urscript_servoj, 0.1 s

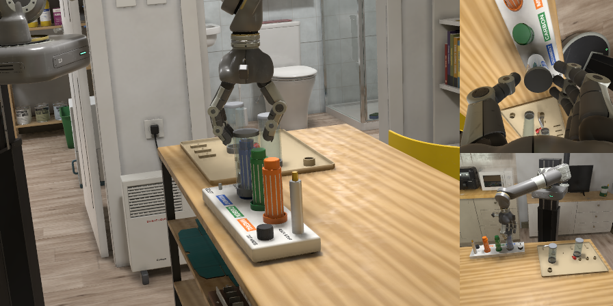R joints -41 77 -75 101 51 87 92, 601 -88 175, -4 -3 -100, -99 -11 4, 64, tips 0 -44 176, 30 41 178, 0 44 178, -30 41 178. Torso joints 892. Base. Camera 951 -1618 534, -24 94 -25, 97 23 -7
servoj([-0.7069, 1.3383, -1.3130, 1.7622, 0.8910, 1.5177, 1.6081])
rq_move(147)
set_thumb([0.000, -0.044, 0.176])
set_index([0.030, 0.041, 0.178])
set_middle([0.000, 0.044, 0.178])
set_ring([-0.030, 0.041, 0.178])
set_torso([0.892])
set_base([0.000, 0.000, 0.0000])

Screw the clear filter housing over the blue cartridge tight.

servoj([-0.7041, 1.2850, -1.2846, 1.7783, 0.8761, 1.4624, 1.4286])
rq_move(149)
set_thumb([0.000, -0.045, 0.176])
set_index([0.030, 0.042, 0.178])
set_middle([0.000, 0.042, 0.179])
set_ring([-0.030, 0.042, 0.178])
set_base([0.000, 0.000, 0.0004])
